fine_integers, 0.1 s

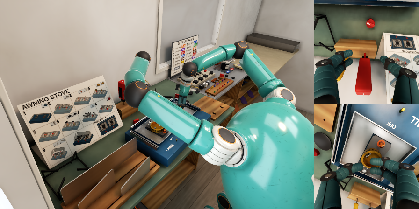R 500 -24 117, 15 -2 -99, -66 74 -12, 13, tips 0 -16 130, 12 15 130, -12 14 131. L 667 186 178, 31 6 -95, -19 98 0, 65, tips 0 41 146, 12 -41 147, -12 -41 147. Base. Camera -137 725 752, 62 -56 -55, -64 -76 5
50023,-2411,11699,-10838,28016,-1109,1317,0,-1581,12991,1151,1468,13032,-1152,1425,13062,66739,18555,17824,-2649,28080,376,6476,0,4120,14566,1152,-4055,14651,-1151,-4077,14655,0,0,0

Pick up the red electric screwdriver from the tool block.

50059,-2418,11674,-10840,28019,-1105,1323,0,-1495,12993,1152,1480,13025,-1151,1453,13077,69695,18831,16824,-2761,28080,408,6494,0,4146,14566,1151,-4093,14704,-1151,-4021,14725,-7,0,0
